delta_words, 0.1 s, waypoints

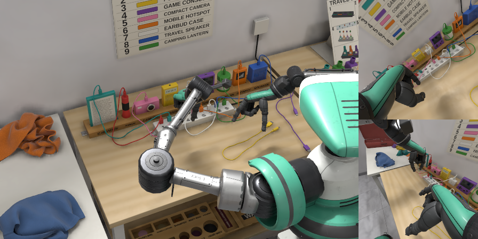R 245 1153 1252, -24 83 -50, -89 1 45, 65, tips 15 -8 124, 15 101 125, 7 43 74, -10 40 66, -21 39 60. L 45 1142 1284, 1 100 -1, 38 -1 -92, 12, tips 15 -28 125, 15 -66 125, 7 -44 74, -10 -41 66, -21 -39 59. Base. Camera 1324, 0 67 74, 100 -1 0

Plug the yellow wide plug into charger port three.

R right 14 down 8 away 20 tipaway 4 cw 4 tipright 3 close 17t500514500i500489500m500500500r500500499l500500499 L right 12 up 5 near 3 cw 6 tipright 6 close 1t500500500i500500499m500500500r500500500l500500499 B500500500
